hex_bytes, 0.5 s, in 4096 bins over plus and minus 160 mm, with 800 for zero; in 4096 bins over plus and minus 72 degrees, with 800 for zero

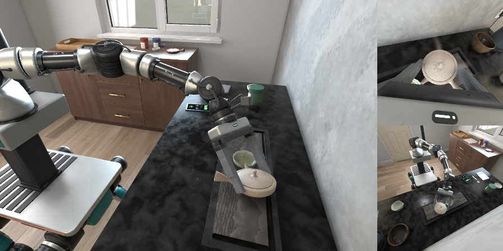R 170 433 378, 39 66 -64, -76 -17 -63, 112. Camera 525, -1 56 83, 100 1 0

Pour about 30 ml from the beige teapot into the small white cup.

80B8027F87F780F7FA33C
